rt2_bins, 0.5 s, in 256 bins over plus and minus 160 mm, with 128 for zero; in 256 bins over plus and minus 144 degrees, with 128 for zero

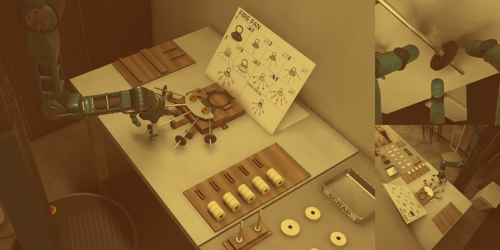R 349 29 51, -9 23 -97, -84 -55 -5, 59, tips 0 -35 152, 40 23 153, -29 17 152. Base. Camera 130 -1201 1324, 20 67 -71, 96 -27 1

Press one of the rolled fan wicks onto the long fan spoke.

0 129 120 144 128 128 128 158 128 128 128 122 125 128 128 128 128 128 128 128
